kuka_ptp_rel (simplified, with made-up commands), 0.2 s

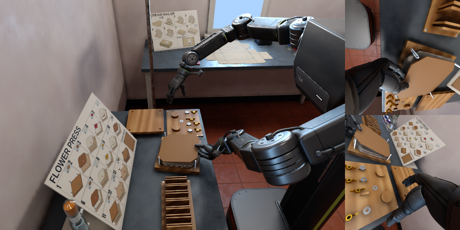R joints 70 67 -96 85 106 -32 -35, 534 -344 107, 0 0 -100, 77 64 0, 81, tips 13 -11 103, 20 89 104, 6 89 105, -8 34 56, -18 33 50. L joints 75 20 -127 104 2 -41 -78, 468 -37 63, 75 -64 -16, 18 -3 98, 4, tips 12 -32 104, 20 -48 105, 4 -49 105, -8 -35 47, -18 -35 43. Torso joints 763. Base. Camera 596 610 736, -3 -79 -61, -100 4 0

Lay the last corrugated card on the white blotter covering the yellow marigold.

L: GRIP(10.5)
L: SET_thumb({thumb_x 0.0, thumb_y 2.2, thumb_z 0.0})
L: SET_index({index_x -0.1, index_y -1.6, index_z 0.0})
L: SET_middle({middle_x 0.0, middle_y -3.2, middle_z 0.1})
